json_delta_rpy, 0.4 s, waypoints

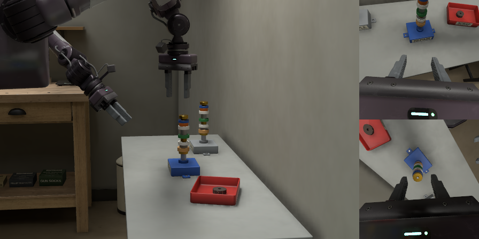R 531 -9 253, 0 0 -100, -62 78 0, 50. L 396 105 162, 60 -39 -70, -55 -84 0, 52. Base. Camera -101 -1484 467, 39 90 -18, 92 -40 0

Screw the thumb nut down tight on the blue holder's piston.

{"right": {"position": {"x": -30.5, "y": -15.0, "z": 38.1}, "rotation": {"roll": 0.3, "pitch": 0.3, "yaw": 13.9}}, "left": {"position": {"x": 0.3, "y": 0.4, "z": 0.4}, "rotation": {"roll": 0.0, "pitch": 0.6, "yaw": 0.3}}, "base": {"forward": 0.3, "left": 0.0, "turn_left": 0.0}}
